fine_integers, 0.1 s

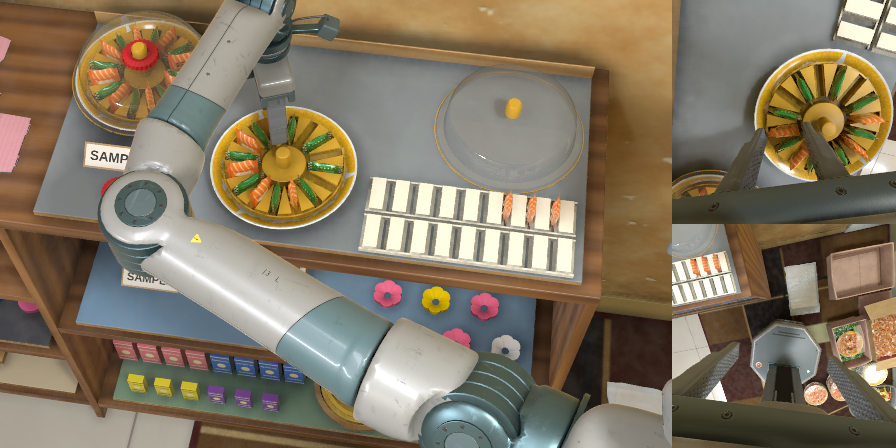R 356 65 1145, 0 0 -100, 0 -100 0, 128. L 442 716 899, 0 0 -100, -75 -67 0, 53. Base. Camera -352 167 2213, 44 25 -86, 47 -88 -1
35637,6452,114495,31397,0,-40,12800,44227,71572,89880,-28649,12806,-3,5305,0,0,0

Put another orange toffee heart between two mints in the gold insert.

35639,6456,114492,31401,1,-45,12800,44206,71607,90548,-28643,12798,-16,5905,-4,-1,3
